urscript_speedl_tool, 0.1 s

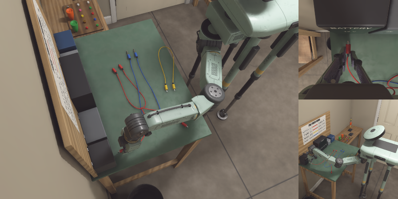R -38 1045 272, -16 98 -7, -37 0 93, 13. Base. Camera 1105, 5 90 44, 100 -6 0

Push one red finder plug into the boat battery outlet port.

speedl(in_tool([0.038, 0.010, 0.011, 0.00, 0.00, 0.00]), a=5)
rq_move(254)
set_base([0.000, 0.000, 0.00])
